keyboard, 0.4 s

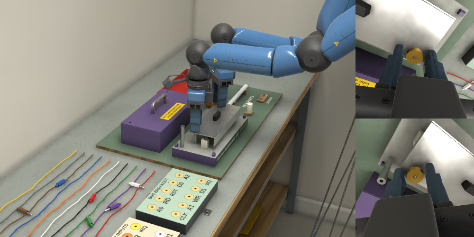R 152 765 1655, 0 100 0, 34 0 -94, 33. L 72 764 1483, 0 100 0, -14 0 -99, 36. Base. Camera 873, 1 45 89, 100 -2 0

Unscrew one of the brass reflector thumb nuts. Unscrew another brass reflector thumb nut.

R> d1 s1 x33 L> x36
